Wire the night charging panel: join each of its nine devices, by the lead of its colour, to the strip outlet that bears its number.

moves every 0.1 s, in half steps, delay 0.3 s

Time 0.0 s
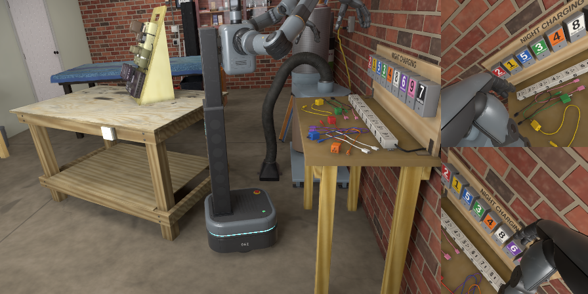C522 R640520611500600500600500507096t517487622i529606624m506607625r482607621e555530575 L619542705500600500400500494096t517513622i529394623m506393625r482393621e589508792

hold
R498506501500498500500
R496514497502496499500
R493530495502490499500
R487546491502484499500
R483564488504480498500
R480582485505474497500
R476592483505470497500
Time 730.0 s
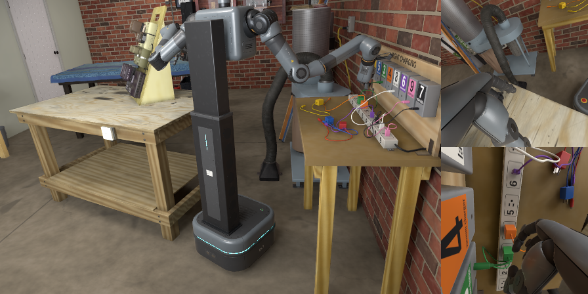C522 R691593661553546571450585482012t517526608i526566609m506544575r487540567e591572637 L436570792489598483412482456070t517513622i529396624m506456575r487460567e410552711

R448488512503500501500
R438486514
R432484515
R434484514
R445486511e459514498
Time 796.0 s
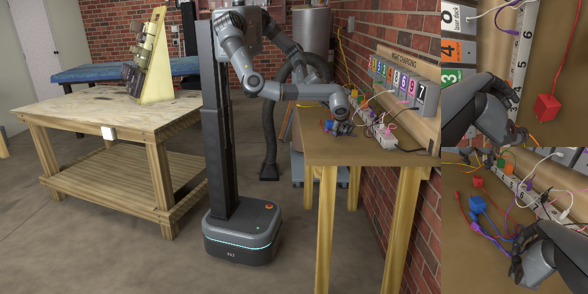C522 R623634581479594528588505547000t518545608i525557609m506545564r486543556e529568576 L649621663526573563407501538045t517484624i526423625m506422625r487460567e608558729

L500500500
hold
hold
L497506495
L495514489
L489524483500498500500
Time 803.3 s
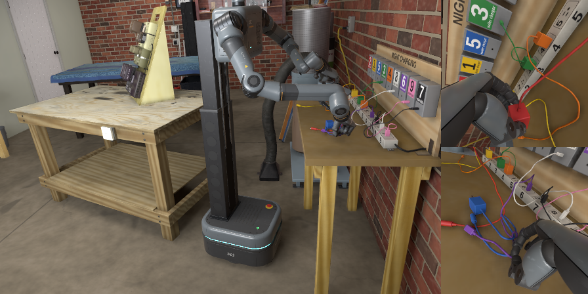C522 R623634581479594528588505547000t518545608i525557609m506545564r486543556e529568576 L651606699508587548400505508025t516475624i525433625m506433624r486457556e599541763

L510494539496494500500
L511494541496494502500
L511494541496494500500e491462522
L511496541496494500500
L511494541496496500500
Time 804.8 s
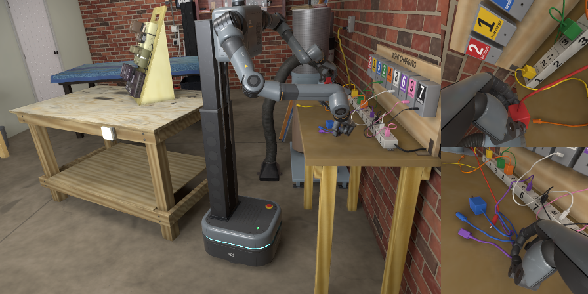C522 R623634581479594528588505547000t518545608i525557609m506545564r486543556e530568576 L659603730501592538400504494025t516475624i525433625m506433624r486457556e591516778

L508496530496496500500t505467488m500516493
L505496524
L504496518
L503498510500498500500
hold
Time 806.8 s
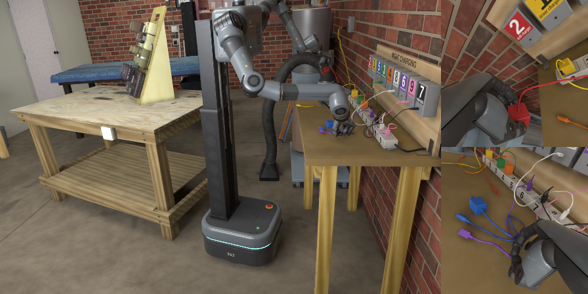C522 R623634582479594528588505547000t518545608i525557609m506545564r486543556e530568576 L660589750503597523406510469025t517475624i525433625m506433624r486457556e586480773

L506462486480470481500
L517476465480470481500
L525490441480470481500
L530496428480470481500
R499500498 L532500420480472481500
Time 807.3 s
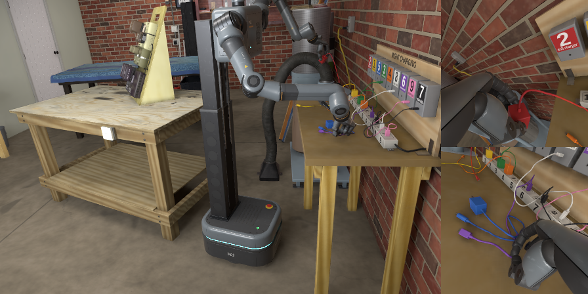C522 R623634581479594528588505547000t518545608i525557609m506545564r486543556e529568576 L659572752518598505423517438025t517475624i525433625m506433624r486457556e578465767

L532502420480472481500
R500500500 L531502421479472479500
L530504423479472479500
L531508425480474481500
L529516431482476482500
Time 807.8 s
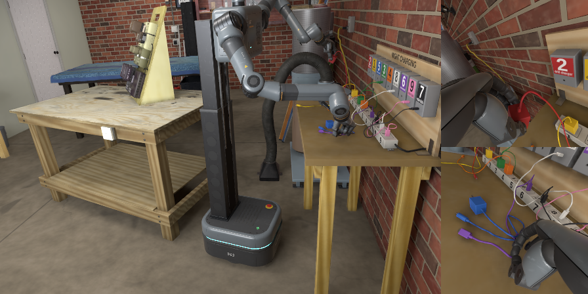C522 R623634581479594528588505547000t518545608i525557609m506545564r486543556e529568576 L667571734533594494443515419025t517475624i525433625m506433624r486457556e586483775

L525530441485480483500
L523544451487484486500
L520556464490488489500
L518566473493490490500
L515572481494492492500e497580466
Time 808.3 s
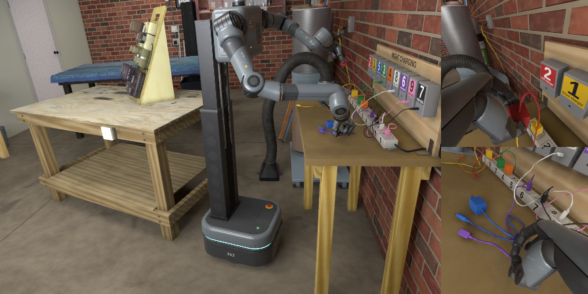C522 R623634581479594528588505547000t518545608i525557609m506545564r486543556e529568576 L676575715551585488466507406025t517475624i525433625m506433624r486457556e598520773

L515574484493494495500e483588466
L514574487493494495500e477584467
L513570489496494495500e475576463
L512566492497496495500e474568464
L511560495498498496500e472558465
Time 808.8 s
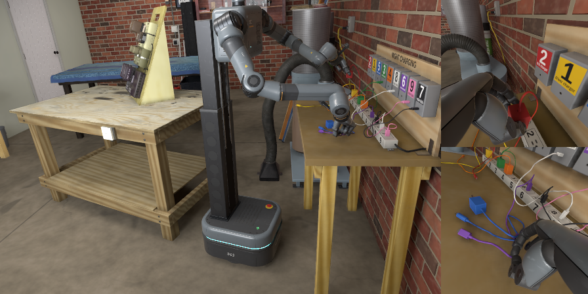C522 R623634581479594528588505547000t518545608i525557609m506545564r486543556e530568576 L682592708558580487476502403025t517475624i525433625m506433624r486457556e599542763

L507550497e474548470
L505538497499498498500e479536475
L503526501e485526483
L503514501e489516490
Le493508495
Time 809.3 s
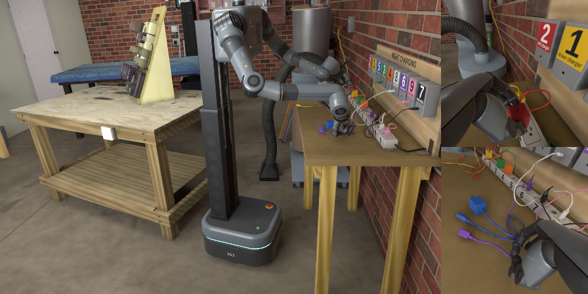C522 R623634581479594528588505547000t518545608i525557609m506545564r486543556e530568576 L685609705561578487480500402025t517475624i525433625m506433624r486457556e593559753

hold
hold
hold
L508502498
L519506498497500499500e499510485
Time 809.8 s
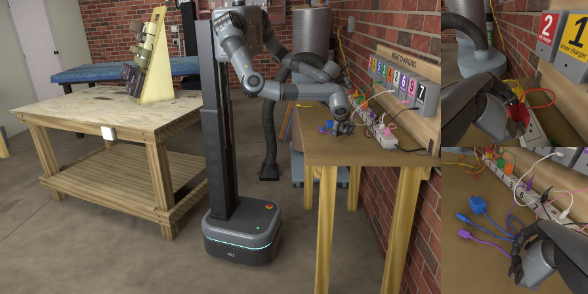C522 R623634581479594528588505547000t518545608i525557609m506545564r486543556e530568576 L686613705562577488480500402025t517475624i525433625m506433624r486457556e590563750

L530508497e499516476
L534512497e507510474
L530512497
L519516498499502498500
L509516500
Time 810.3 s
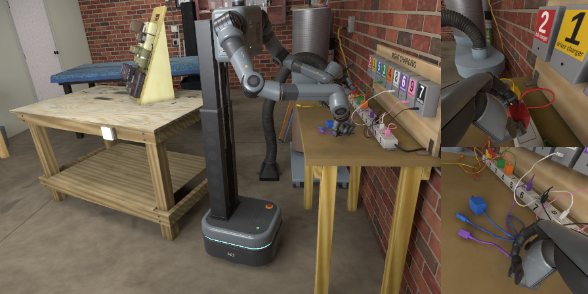C522 R623634581479594528588505547000t518545608i525557609m506545564r486543556e530568576 L691614705562577487480499402025t517475624i525433625m506433624r486457556e591565747

L501514502
L498512501
L497512499
L500510500
L500508500
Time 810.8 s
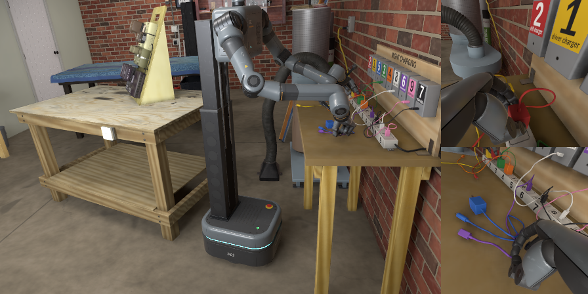C522 R623634581479594528588505547000t518545608i525557609m506545564r486543556e529568576 L694619705563577486480499402025t517475624i525433625m506433624r486457556e593566743

hold
hold
L499502498
hold
Lt504466486
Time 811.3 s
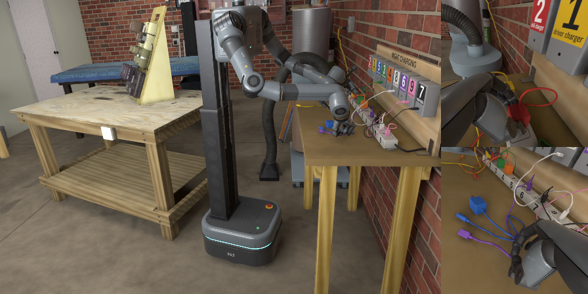C522 R623634581479594528588505547000t518545608i525557609m506545564r486543556e530568576 L694620705563576486480499402025t517475624i525433625m506433624r486457556e592566743

L501504497t505464486i498519494m500517493
L501508497
L499512498
L499518498
L501524497
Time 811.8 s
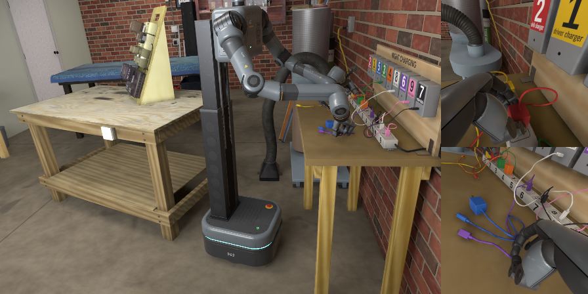C522 R623634581479594528588505547000t518545608i525557609m506545564r486543556e530568576 L694621705563576486480499402025t517475623i525433625m506433624r486457556e592566742

L501524497
R502500499 L501528497
L501532497
L501534497e491514482
L503530496e490516480
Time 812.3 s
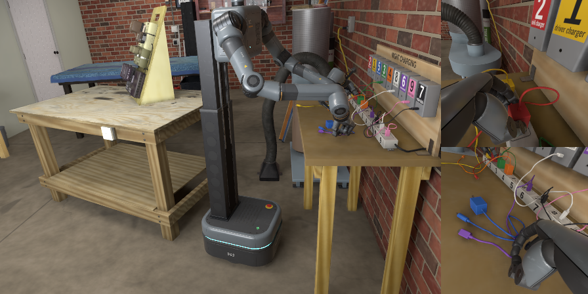C522 R623634581480594528588505547000t518545608i525557609m506545564r486543556e530568576 L694623705564576486480499402025t518475623i525433625m506433624r486457556e592567741

hold
L501528497500500504500
hold
hold
L501526497
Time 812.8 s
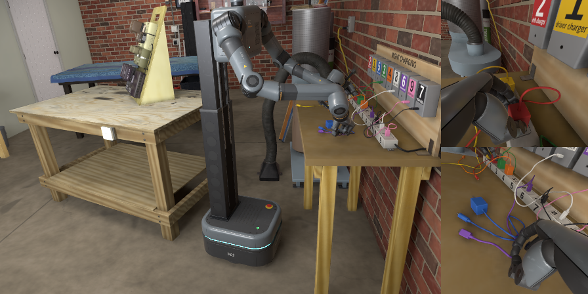C522 R622634581480594528588505547000t518545608i525557609m506545564r486543556e530568576 L695624705564575487480500402025t518474623i525433625m506433624r486457556e591569739

L501522497
L501516497
L501512497
L499506498
L499500498
L500498500
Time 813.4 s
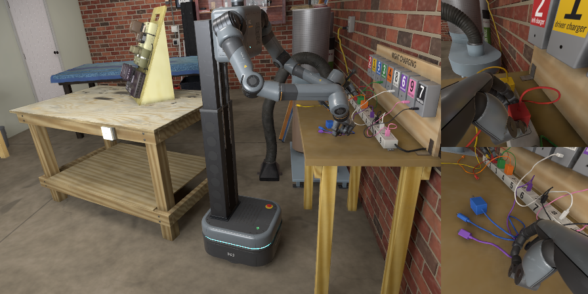C522 R623634581480594528588505547000t518545608i525557609m506545564r486543556e529568576 L695624705564576487480500402025t518474623i525433625m506433624r486457556e591569739

R500500500 L500496500
L499496498
L499496498
hold
hold
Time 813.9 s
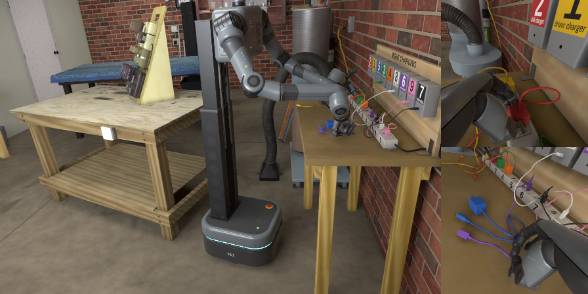C522 R623634581479594528588505547000t518545608i525557609m506545564r486543556e529568576 L695624705563577487480500402025t517475623i525433625m506433624r486457556e591569740

Lt502481495i499510497m500509497
Lt501500500i500501500m500501500
Lt500501500i500499500m500499500
Lt500501500i500498500m500499500
Lt500501500i500498500m500498500
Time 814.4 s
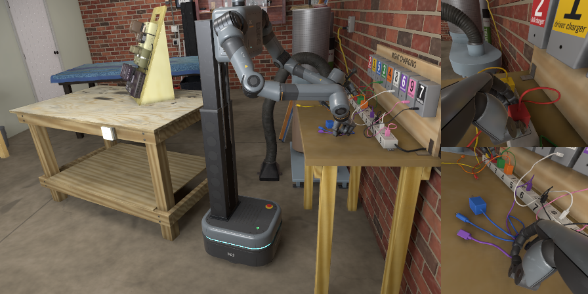C522 R623634581479594528588505547000t518545608i525557609m506545564r486543556e529568576 L695623705563577487480499402027t517476624i525432625m506432625r486457556e591569740

Lt500502500i500498500m500498500
Lt500508499i501492499m500492499r500501504
Li501491499m500490499r500501505
Lt500506500i501494500m500493500r500500506
Lm500498500r500501506
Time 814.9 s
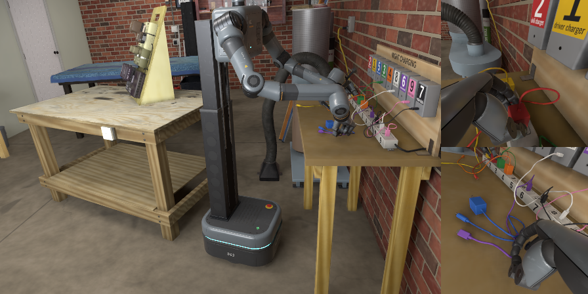C522 R623634581479594528588505547000t518545608i525557609m506545564r486543556e529568576 L694623704563577486480499402035t517479624i526428625m506428625r486458557e591568740

Lr500501505
hold
Lr500501502
Lt500499500
hold
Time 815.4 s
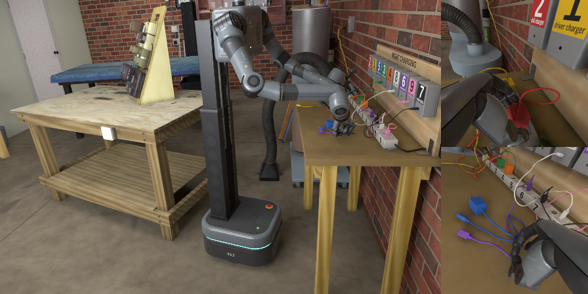C522 R623634581479594528588505547000t518545608i525557609m506545564r486543556e529568576 L694623704563577486480499402047t517485624i526422625m506422624r487459565e591569740

hold
L498498501
L496492500
L490484503
L486476502
L482470504
L480468505
L484472503
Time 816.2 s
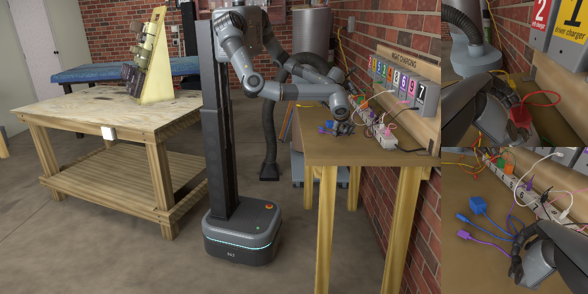C522 R623634581479594528588505547000t518545608i525557609m506545564r486543556e529568576 L693621705563577486480499402046t517485624i526422625m506422624r487460566e590568741

L489482501
L494490501
hold
hold
hold
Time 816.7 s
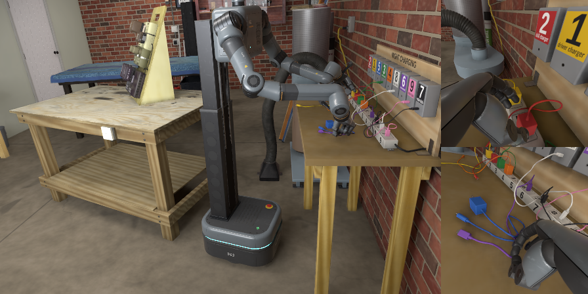C522 R623634581479594528588505547000t518545608i525557609m506545564r486543556e529568576 L689614706563577486480499402046t517485624i526422625m506422624r487460566e587568746

L496496500
L490492503
L482488504
L474482506e489494519
L465474506e484494526
L457470507e475496527
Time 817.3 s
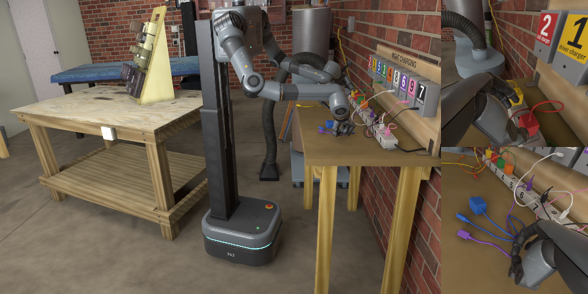C522 R623634581479594528588505547000t518545608i525557609m506545564r486543556e529568576 L687613706563577486480499402046t517485624i526422625m506422624r487460566e586568747

L453470509e474496528
L455470508
L463474507
L471478505
L479486503
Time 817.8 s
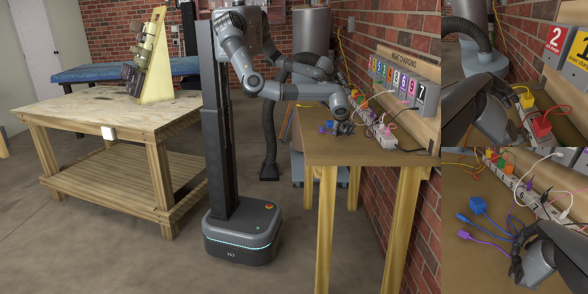C522 R623634581479594528588505547000t518545608i525557609m506545564r486543556e530568576 L675604708563577486480499402046t517485624i526422625m506422624r487460566e579567755

L487492502
L495496503
L498498501
hold
hold
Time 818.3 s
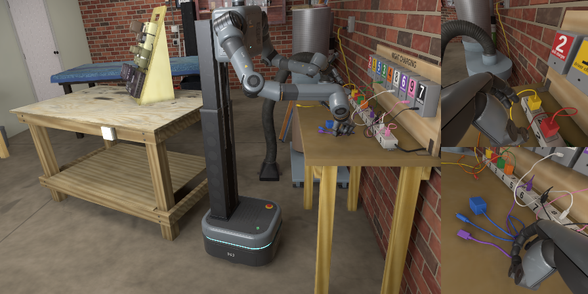C522 R623634581479594528588505547000t518545608i525557609m506545564r486543556e529568576 L670601709563577486480499402046t517485624i526422625m506422624r487460566e576566757

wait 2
Lt500503501i501496501m500504498
Lt500512501i501487501m500520488
Lt500521500i502479500m500532469
Lt500524498i502478498m500528460
Lt500518497m500515467
Lm500504480
hold
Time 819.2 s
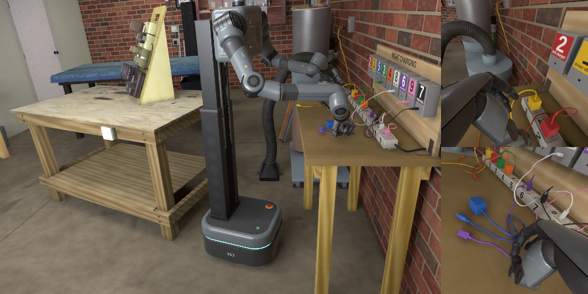C522 R623634581479594528588505547000t518545608i525557609m506545564r486543556e529568576 L670601709563577486480499402053t517495625i528409626m506442612r487460566e576566757

Lm500500496
Lt500498501i500502501m500500498
L496502495501504502500t500492502i499508501
L491506491501512502500t500489502i499511501
L485512483502522504500t500490501i499512500
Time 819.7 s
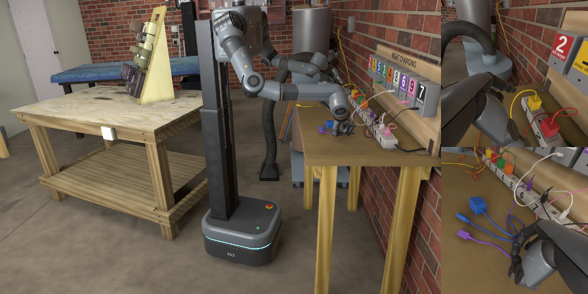C522 R623634581479594528588505547000t518545608i525557609m506545564r486543556e529568576 L670601709563577486480499402071t517513622i529395624m506456576r487460566e576566757

L479518475503532507500t500490498i499511494e492480529
L472522465504544509500t500490493i499512489e491470537
L467528458505554511500t500489488i499512485e491466542
L464532453505558511500t500488486i499511489e495462540
L463532451506560513500t500489489i499510494
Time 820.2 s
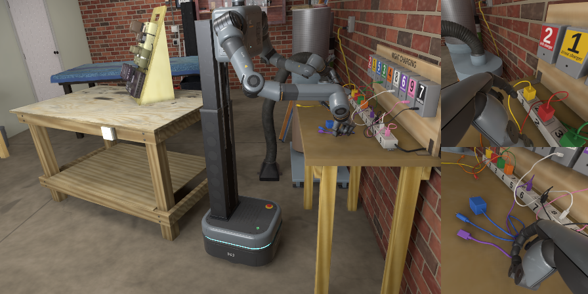C522 R623634581479594528588505547000t518545608i525557609m506545564r486543556e529568576 L665605703554580474456500410043t517496622i527415620m506456575r487460566e574562763

L462530449506562513500t500489494i499510498
L462532449504562513500t500490498i499505500
L468536451504558513500t500491500i499505500e524466517
L474536455505554511500t500498500i500502499e532472507
L484538461504546509500t501492497i499512495m500500498r500500498e530484499
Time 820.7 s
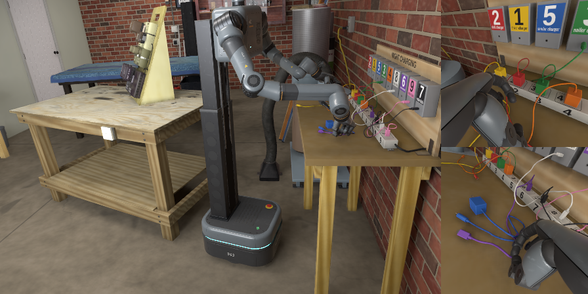C522 R623634581479594528588505547000t518545608i525557609m506545564r486543556e530568576 L655613690528586458418498442020t517480608i526430609m506456575r487460566e574555770

L491542467503538507500t500502500i500502500m500500501r500500501
L498540479503526505500t500499500m500500501r500500501
L505532487500516504500t500496499i500503500m500500499r500499500
L505524493499508503500t502485494i499514493m500500497r500500497
L505516496t500499500i500500501m500499500r500499500
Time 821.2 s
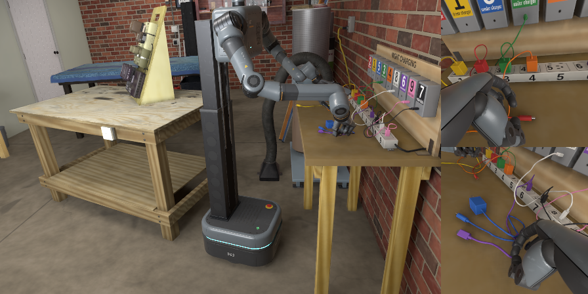C522 R623634581479594528588505547000t518545608i525557609m506545564r486543556e529568576 L649624679502589455402492482009t518473607i525438607m506456575r487460566e581550771

L504508498t499504502i500493503m500500501r500500501
Lm500500502r500500502
hold
hold
L502506499
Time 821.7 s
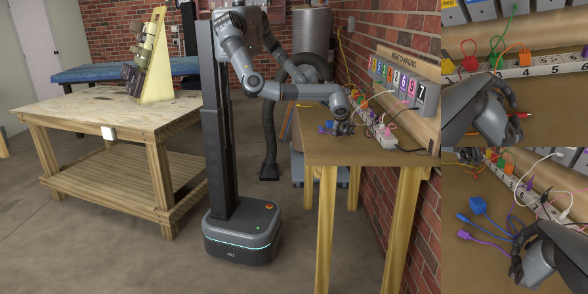C522 R623634581479594528588505547000t518545608i525557609m506545564r486543556e529568576 L650629678498589455401491487006t517470606i525438608m506456574r487459566e583552768

L506514499
L510526497500498500500
L514536498500496500500
L513536498
L508532498e503516483
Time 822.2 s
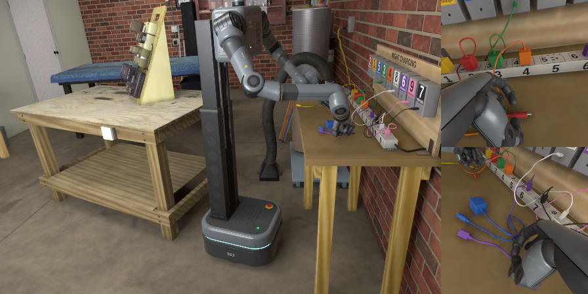C522 R623634581479594528588505547000t518545608i525557609m506545564r486543556e529568576 L651632678498589455401491486010t517472607i526435609m506456575r487460567e582554767

L504524498e503510488
L502518499
L500514500500498500500
L499508503
L499504503
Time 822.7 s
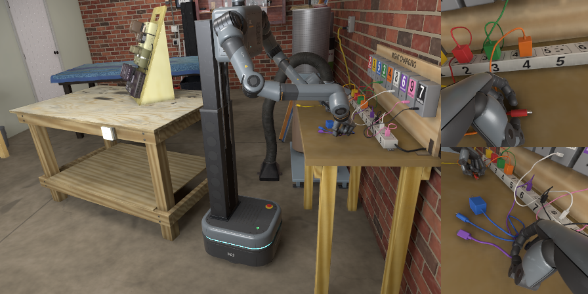C522 R623634581479594528588505547000t518545608i525557609m506545564r486543556e529568576 L654639677498589455402491485010t517472607i526435609m506456575r487460567e583558763

hold
hold
L500504500t500498501i500503500
Lt500495501i499505500
hold
